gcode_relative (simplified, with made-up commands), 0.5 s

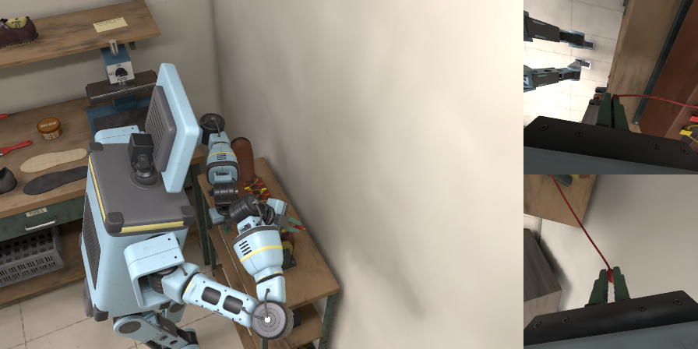R 448 -239 397, 75 -8 -66, 56 62 56, 11. L 304 15 143, 0 0 -100, 100 -1 0, 2. Base. Camera -12 -1066 1617, 27 64 -73, 92 -38 0

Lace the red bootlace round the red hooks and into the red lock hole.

T1 G91 G1 X0.1 Y-4.5 Z13.4 A-0.7 B-1.9 C0.5 S0.0
T2 G91 G1 X19.7 Y-54.5 Z-18.8 A0.0 B0.0 C0.0 S0.2
